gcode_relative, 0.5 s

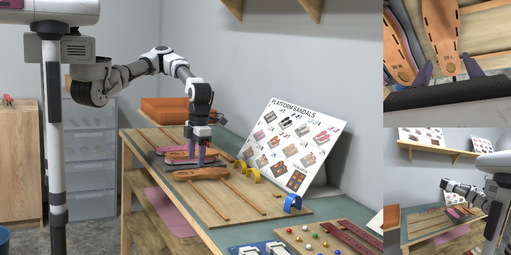R 558 -173 77, 0 0 -100, 4 -100 0, 65. Base. Camera 50 -1341 508, 37 90 -25, 93 -37 6

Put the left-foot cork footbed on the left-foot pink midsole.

G91 G1 X0.7 Y0.0 Z-35.3
